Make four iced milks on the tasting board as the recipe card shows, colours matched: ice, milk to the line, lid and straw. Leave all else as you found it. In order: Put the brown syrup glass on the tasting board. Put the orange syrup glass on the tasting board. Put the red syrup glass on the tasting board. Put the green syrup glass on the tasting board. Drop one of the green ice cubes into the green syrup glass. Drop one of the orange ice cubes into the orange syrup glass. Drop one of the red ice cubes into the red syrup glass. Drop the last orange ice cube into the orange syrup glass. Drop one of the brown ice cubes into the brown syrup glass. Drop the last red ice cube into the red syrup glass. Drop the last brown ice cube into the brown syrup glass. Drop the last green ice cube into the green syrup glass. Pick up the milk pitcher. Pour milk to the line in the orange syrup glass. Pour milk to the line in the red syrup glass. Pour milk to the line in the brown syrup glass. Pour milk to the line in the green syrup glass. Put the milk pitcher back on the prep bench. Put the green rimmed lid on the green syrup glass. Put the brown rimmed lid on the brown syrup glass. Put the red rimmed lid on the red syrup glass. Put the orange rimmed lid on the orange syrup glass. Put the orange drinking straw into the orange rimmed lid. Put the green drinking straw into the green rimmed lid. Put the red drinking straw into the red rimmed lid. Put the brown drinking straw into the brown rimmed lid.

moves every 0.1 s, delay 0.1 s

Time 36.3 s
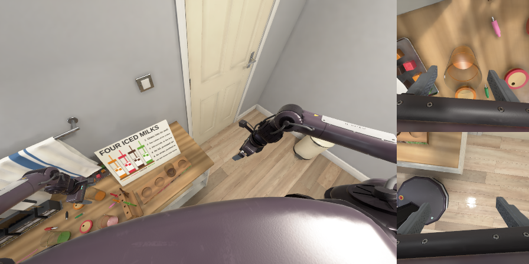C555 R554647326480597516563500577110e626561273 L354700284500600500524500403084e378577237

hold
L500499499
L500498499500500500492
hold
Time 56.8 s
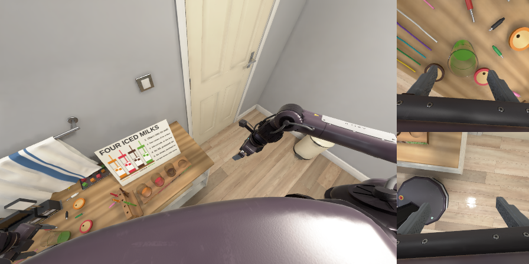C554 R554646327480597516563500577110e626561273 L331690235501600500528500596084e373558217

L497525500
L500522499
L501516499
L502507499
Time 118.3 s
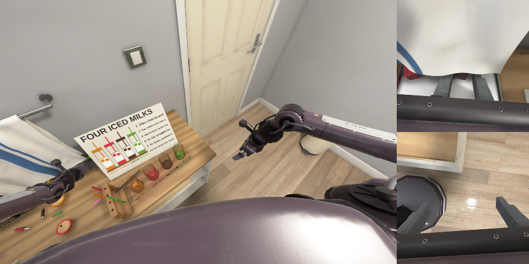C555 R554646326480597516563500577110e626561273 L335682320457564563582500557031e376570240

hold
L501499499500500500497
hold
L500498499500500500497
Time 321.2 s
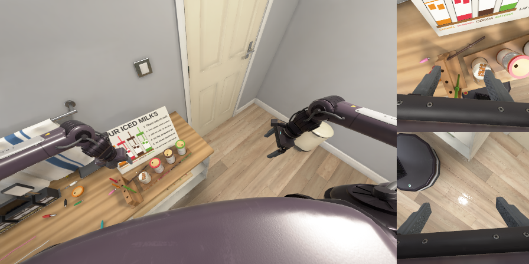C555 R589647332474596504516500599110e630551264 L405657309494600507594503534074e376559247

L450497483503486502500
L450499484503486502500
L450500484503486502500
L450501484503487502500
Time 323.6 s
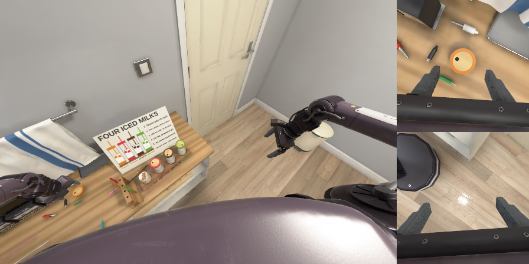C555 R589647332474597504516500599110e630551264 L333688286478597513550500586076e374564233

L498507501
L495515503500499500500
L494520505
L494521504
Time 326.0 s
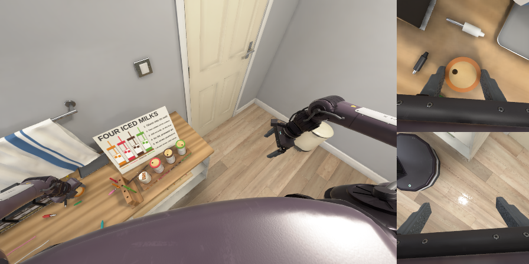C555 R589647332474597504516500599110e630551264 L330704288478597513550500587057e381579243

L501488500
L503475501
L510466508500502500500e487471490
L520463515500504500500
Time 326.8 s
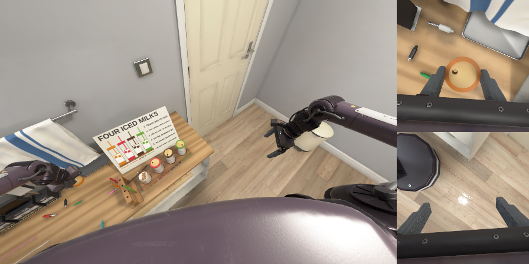C555 R589647332474596504516500599110e630551264 L342680298478596515556500583057e374563235

L531464523500505500500
L535468521499506499500
L541475519499507499500
L547482517500508500500e501495511
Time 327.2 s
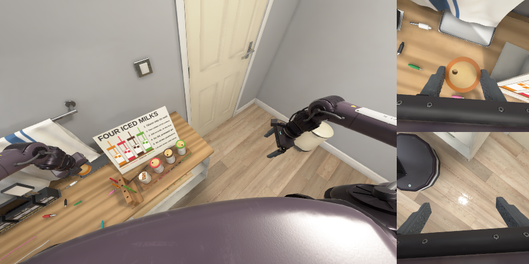C555 R589647332474597504516500599110e630551264 L356666308480597516563500578057e373558234

L551490513500508500500
L552496510500508500500
L552500507500508500500
L553500506500508500500
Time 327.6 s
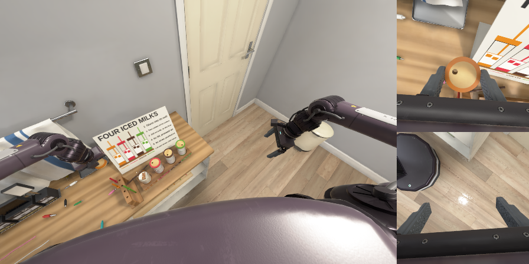C555 R589647332474596504516500599110e630551264 L378662314482597518572500569057e373557238

L553502502500508500500
L553505497500508499500e506507518
L551508490500508499500e506506516
L549509484500507500500e506506516
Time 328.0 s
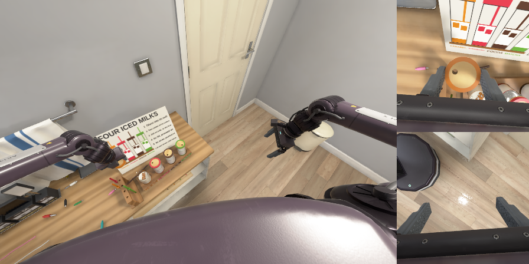C555 R589647332474596504516500599110e630551264 L402664315484597520580500560057e375560245

L546511480500507500500e506510513
L542511480500506500500e507512513
L532509483500505499500
L522506488
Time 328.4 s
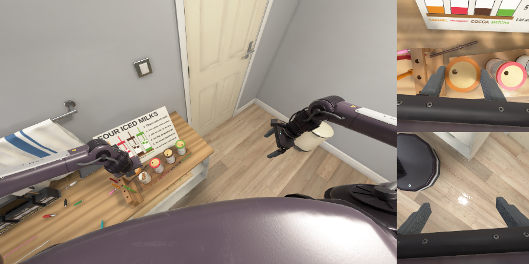C555 R589647332474596504516500599110e630551264 L421669307486597522585500552057e378564251

L511503493
L503500497500501500500
hold
hold
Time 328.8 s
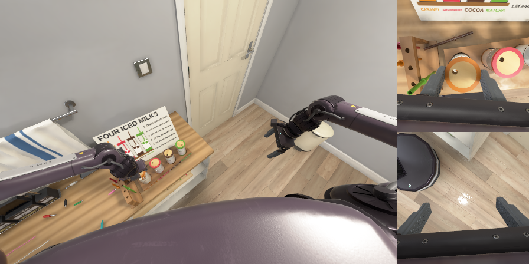C555 R589647332474596504516500599110e629551264 L425670305487597522587500550057e379566252

hold
hold
L498500499
hold
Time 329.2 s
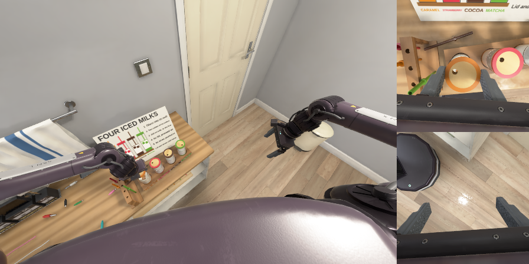C555 R589647332474596504516500599110e630551264 L425670305487597522587500550057e379566252

hold
hold
L499502499504500502500
L498504499508500504500
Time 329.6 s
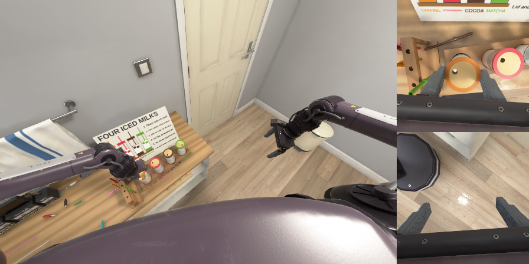C555 R589647332474596504516500599110e630551264 L425670305487596523587500550057e379566252

L498505499509500505500
L499505499509500505500
L499506499507500504500
L499507498504500502500
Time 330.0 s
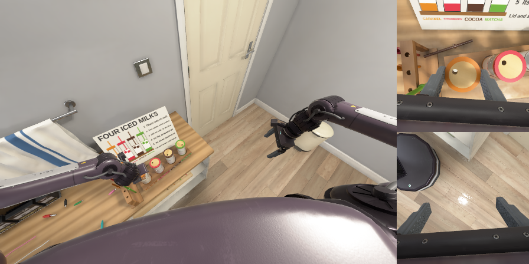C555 R589647332474596504516500599110e630551264 L424672305480592535586500550057e378568250

L500505498
L501503496
L501502496498500499500
L501501497496500497500
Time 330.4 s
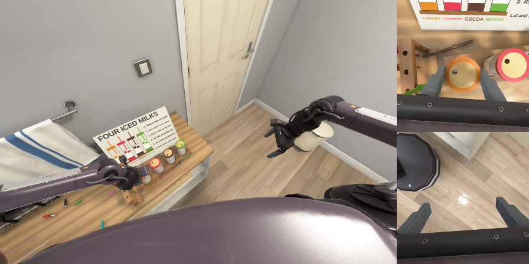C555 R589647332474596504516500599110e630551264 L425675304479591536586500550057e378569249

L500501499493500496500
L499501499492500495500
L498502500492500495500
L498502501494500497500e503498509
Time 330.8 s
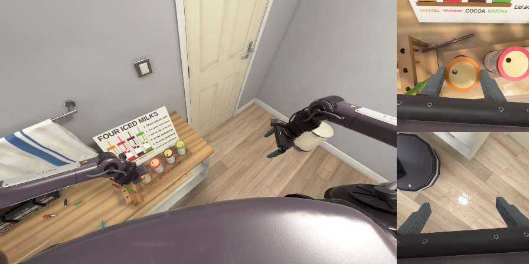C555 R589647332474596504516500599110e629551264 L425675304485595527586500550057e379569250

L499501500497500499500
hold
L499499499
hold
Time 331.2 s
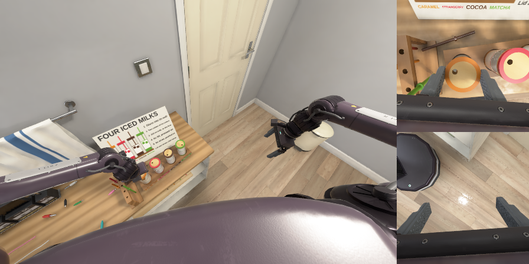C555 R589647332474596504516500599110e630551264 L425676305486596523586500550057e379568252

hold
hold
hold
hold
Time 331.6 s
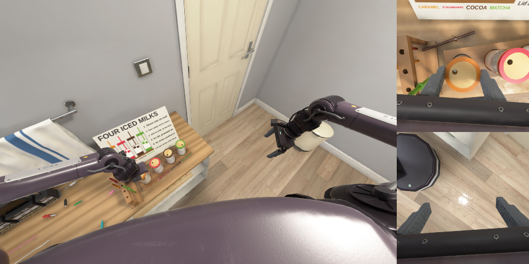C555 R589647332474596504516500599110e630551264 L425676305486596523586500550057e379568252

hold
hold
L500502499
L500504499
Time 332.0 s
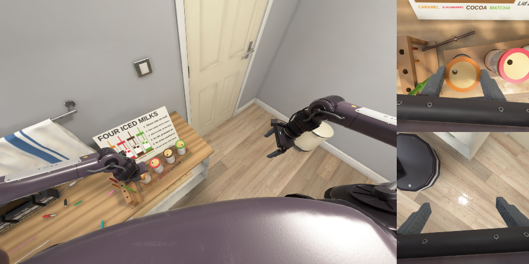C555 R589647332474596504516500599110e630551264 L424676305486596523586500550057e379568252

L499505499
L499508499
hold
L499507498
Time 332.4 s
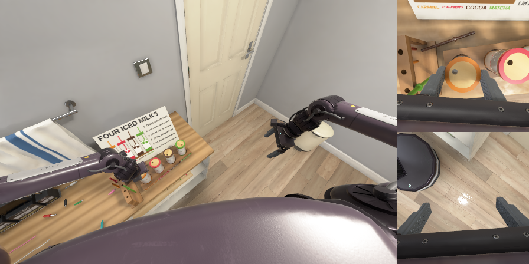C554 R589647333474596504516500599110e629551265 L424676306486596524586500550058e379569254

L499507498499500499500
hold
hold
hold
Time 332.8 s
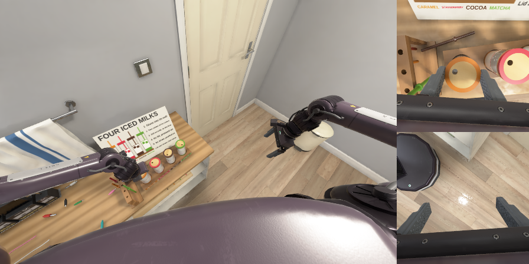C554 R589647333474596504516500599110e629551265 L424676306486596523586500550058e379569253

L499503498
L499501498499500499515
L499500498
hold
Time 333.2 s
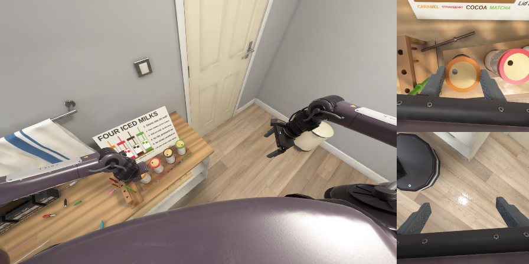C555 R589647332474596504516500599110e629551264 L424676305487596523586500550057e380569253

L500500498500500500500
hold
hold
hold
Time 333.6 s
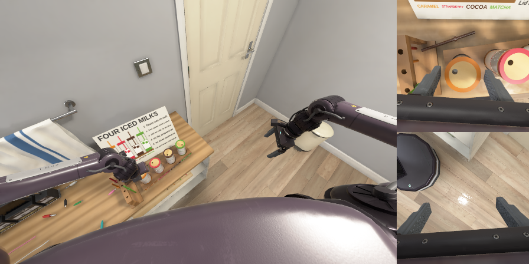C555 R589647332474596504516500599110e630551264 L425676305487596523586500550073e380569253

hold
L499489499
L499477499
L499467499
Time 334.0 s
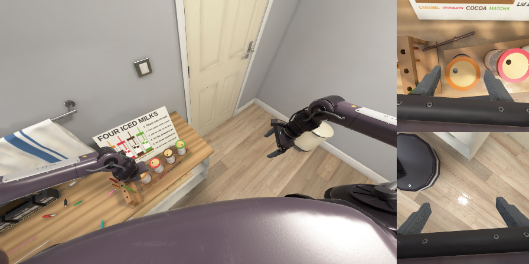C555 R589647332474596504516500599110e630551264 L424673305487596523586500551073e379568252

L498461497500500500490e494483495
L489463492500497500500
L477471486499494499474
L467485479498491499500
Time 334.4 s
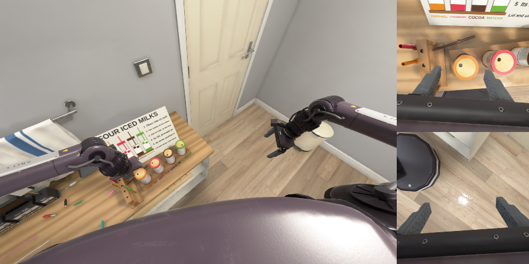C555 R589647332474596504516500599110e629551264 L421658303486596522585500553068e376562247

L461496475498489499471
L460500475498489498500
L463500477498490498493
L472500482498492499500
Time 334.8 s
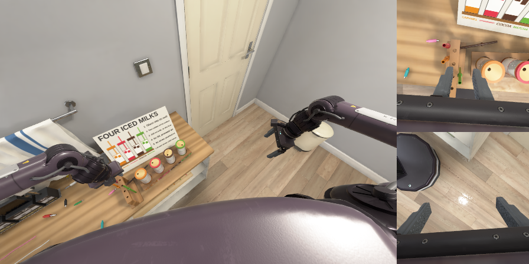C555 R589647332474596504516500599110e630551264 L405655293486597517575499566026e372556231

L482500488499495500500
L491500494
hold
hold
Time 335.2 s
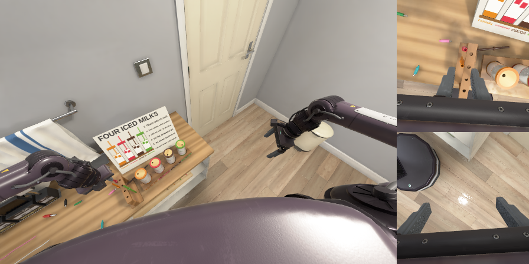C555 R589647332474596504516500599110e630551265 L399655289485598515571500570026e371554223

hold
L497511500
L496522502500499500500
L496527502
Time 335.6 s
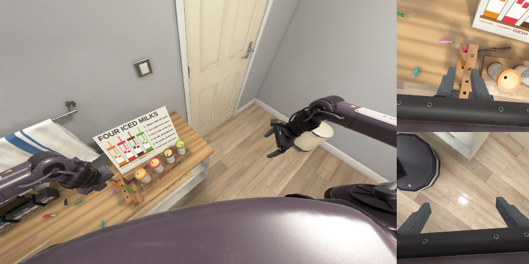C555 R589647332474596504516500599110e629551265 L398659289485598515571500570026e371554223

L497527502500500499500
L498525501
L499523499
L500520499e502506512
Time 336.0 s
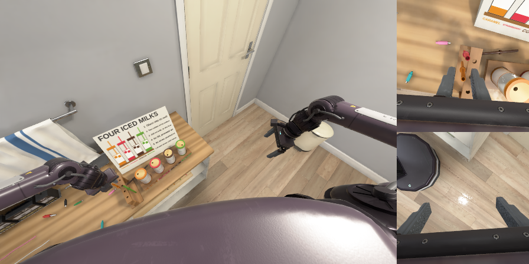C555 R589647332474596504516500599110e630551264 L397671290486598514571500571026e372558228

L501516499e502504512
L500509499
hold
hold
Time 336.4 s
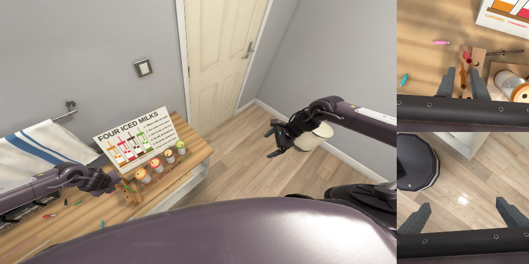C555 R589647332474596504516500599110e630551264 L397677290486598514571500571026e373560232

L500499499500500500480
hold
hold
hold
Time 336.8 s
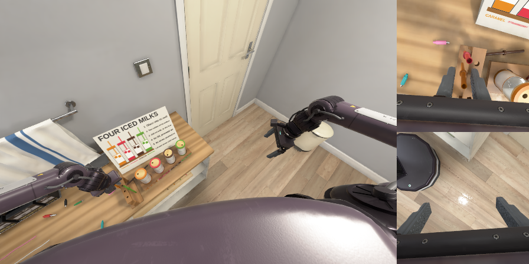C555 R589647332474596504516500599110e630551264 L397677290486598514571500571026e373560232

hold
hold
hold
hold
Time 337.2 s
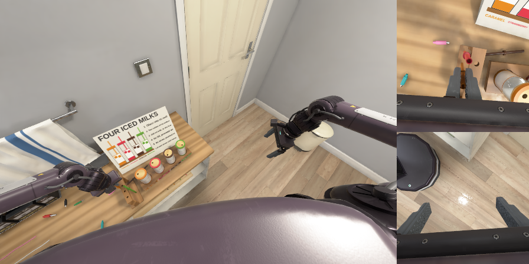C555 R589647332474596504516500599110e630551264 L397677290486598514571500571007e373560232

L500500499500500500497
L500498499
L499488498
L498477498
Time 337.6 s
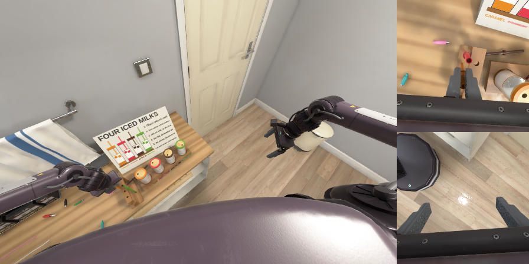C555 R589647332474596504516500599110e630551264 L397676290486598514571500571007e373560232

L498470498
L498466498
L498464497
L499464497
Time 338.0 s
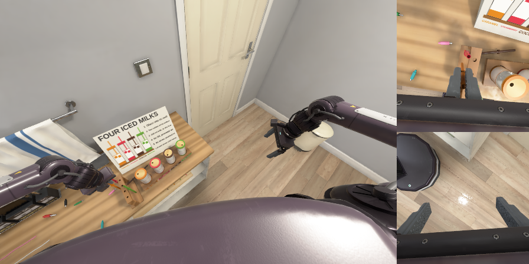C555 R589647332474596504516500599110e630551264 L396662289486598515571500571007e372556225

L501464499500503500500
L504464502500506500500
L511464505500512500500
L518465508500517500500
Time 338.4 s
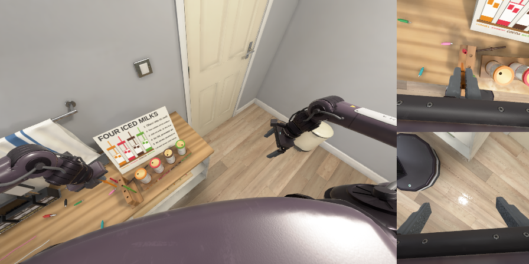C555 R589647332474596504516500599110e630551265 L397646290487598516576500566007e372552219

L521467509500520500500
L522469510500521500500
L522474510500521500500
L522482510500521500500
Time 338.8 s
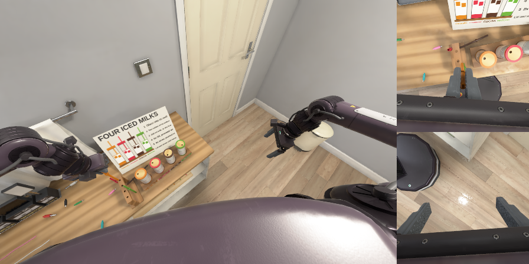C555 R589647332474596504516500599110e630551265 L406632295492598519592500540007e371551221

L522493510500521500500
L521503509499521500500
L521513509500521500500e502501522
L522519509500521500500e502502522
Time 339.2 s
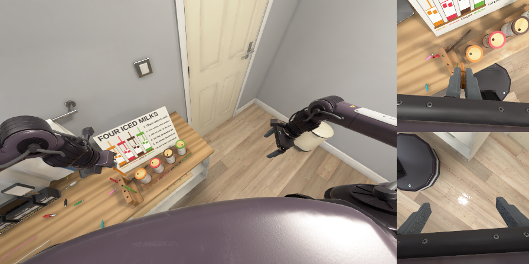C555 R589647332474596504516500599110e630551265 L416630299498598520600500508007e371551228

L520518509500520500500e502505521
L518517507500517500500e503507519
L514512505501513500500
L509508502501509500500
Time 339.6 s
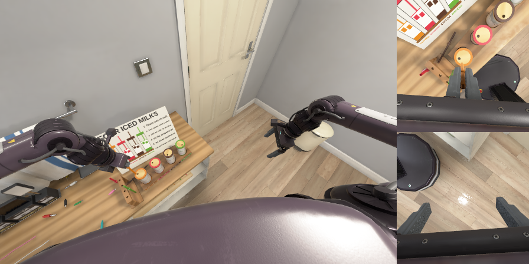C555 R589647332474596504516500599110e630551264 L425638303504598520598500480007e372553237

L504504500
hold
hold
L494505501500500499500
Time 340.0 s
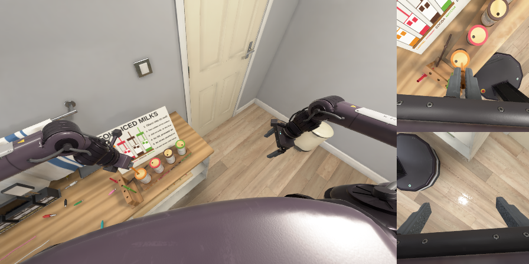C555 R589647332474596504516500599110e630551264 L426640304505598520597500474007e373554239

L489510503
L488512502
L491511501
L495510500
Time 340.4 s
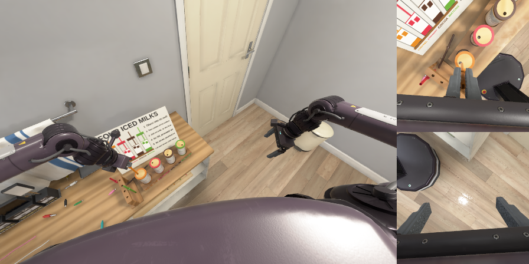C555 R589647332474596504516500599110e630551264 L422644305506598520597500474007e373555238

L498509499501500500500
L500506498
hold
hold
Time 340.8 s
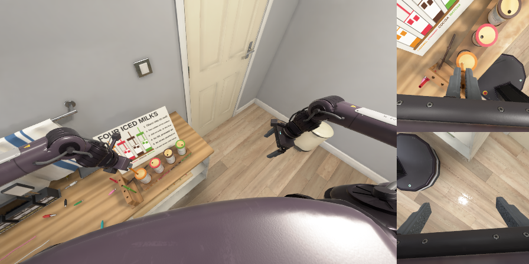C555 R589647332474596504516500599110e630551264 L422648305506598520597500474007e373556237

L501509500500500502500
L503520500499500504500
L503526500499500505500
L502528500499500505500
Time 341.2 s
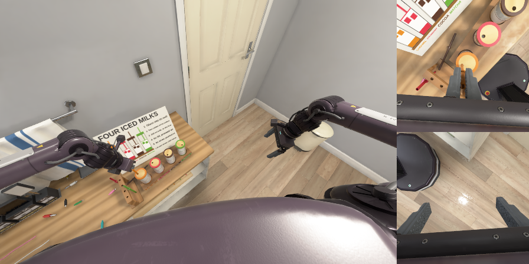C555 R589647332474596504516500599110e630551264 L423653306502598519597503474007e374558241

L501527499499500504500
L500524498500500503500
L499519498e504506508
L498514498500500501500e502503506
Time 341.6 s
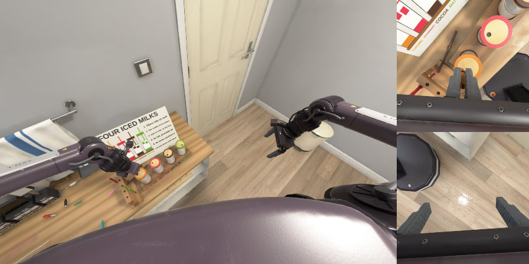C555 R589647332474596504516500599110e630551264 L423665305496598518596508474007e376563247

L498507499
hold
hold
hold
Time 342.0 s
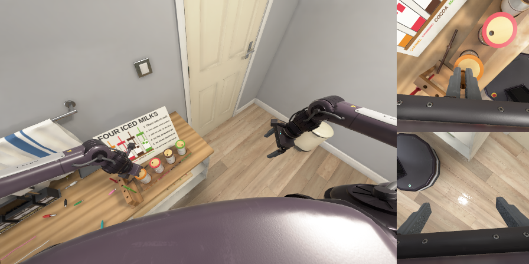C555 R589647332474596504516500599110e629551264 L423668306496598518596509474007e377564248

L499500499501500497500
L498501499501500495500
L498502498501500494500
L498502498501500495500
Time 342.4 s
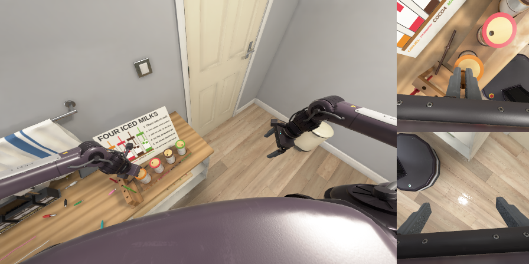C555 R589647332474596504516500599110e630551264 L422668306500598519596505474007e376563246

L498504499501500496500
L499505499501500497500
L499503499
hold
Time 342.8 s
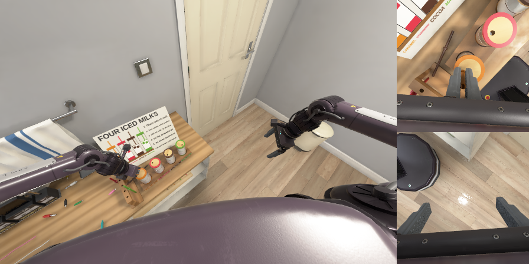C555 R589647332474596504516500599110e630551264 L422670306506598520597500474007e375563243

L500502499
hold
hold
L500501499
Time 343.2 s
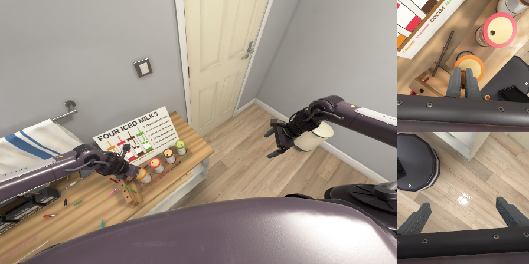C555 R589647332474596504516500599110e629551265 L422670306505598520597500474007e375563243

L500500499500500500519
L500499499
hold
hold
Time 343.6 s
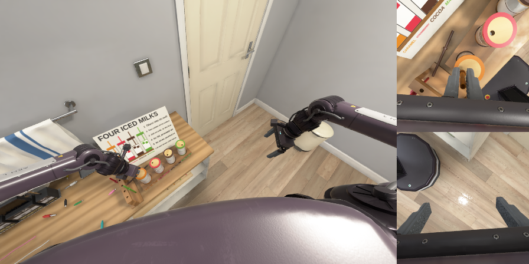C555 R589647332474596504516500599110e630551264 L422670306505598520597500474018e375563243

hold
hold
hold
hold
